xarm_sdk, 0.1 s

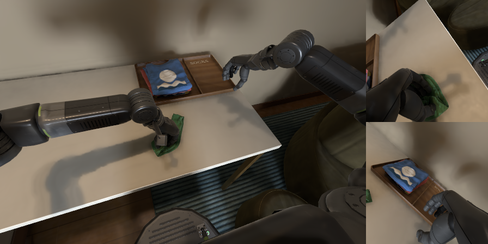R 503 -318 954, 8 9 -99, 97 21 10, 43, tips 15 18 124, 21 76 125, 4 76 125, -13 76 122, -28 79 109. L 395 -27 804, -5 29 -96, -18 94 29, 25, tips 16 -27 124, 21 -66 125, 4 -68 125, -13 -66 121, -28 -68 109. Base. Head -17 49. Camera 109 15 1325, 56 -22 -80, -30 -95 5
right.set_servo_cartesian([502.9, -317.8, 953.8, 174.4, -3.8, 102.5])
right.set_gripper_position(383)
right.move_thumb(15.1, 17.7, 124.2)
right.move_index(21.4, 75.9, 125.2)
right.move_middle(4.1, 76.1, 125.2)
right.move_ring(-13.0, 76.4, 121.6)
right.move_little(-27.6, 78.6, 109.1)
left.set_servo_cartesian([394.6, -26.6, 803.7, 163.0, 0.1, -168.9])
left.set_gripper_position(220)
left.move_thumb(15.6, -27.1, 124.3)
left.move_index(20.9, -66.2, 125.2)
left.move_middle(4.2, -67.6, 124.9)
left.move_ring(-12.8, -66.1, 121.4)
left.move_little(-27.8, -68.2, 109.2)
base.move(0.0, 0.0, 0.0)
head.move(-17.3, 48.7)

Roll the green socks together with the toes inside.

right.set_servo_cartesian([503.0, -318.3, 953.7, 174.3, -3.9, 102.4])
right.set_gripper_position(381)
right.move_thumb(15.2, 17.7, 124.2)
right.move_index(21.3, 75.4, 125.2)
right.move_middle(4.1, 75.7, 125.2)
right.move_ring(-12.9, 75.9, 121.6)
right.move_little(-27.6, 78.1, 109.1)
left.set_servo_cartesian([394.8, -26.6, 801.8, 168.0, 0.3, -168.9])
left.set_gripper_position(165)
left.move_thumb(15.5, -31.3, 123.3)
left.move_index(20.9, -64.8, 124.7)
left.move_middle(4.1, -67.3, 124.9)
left.move_ring(-12.8, -63.2, 121.4)
left.move_little(-27.7, -65.2, 109.2)
base.move(0.2, 0.0, 0.0)
